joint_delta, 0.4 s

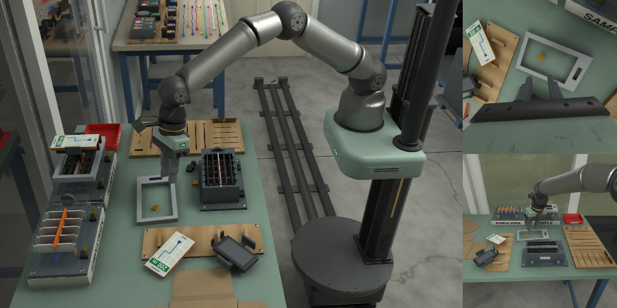R joints -18 49 15 65 -4 55 -2, 654 336 937, 12 21 -97, 52 -85 -12, 31. Torso joints 487. Base. Camera 571 1276 1674, -7 -81 -58, -100 8 1

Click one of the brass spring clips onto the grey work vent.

R537570578430447488194500
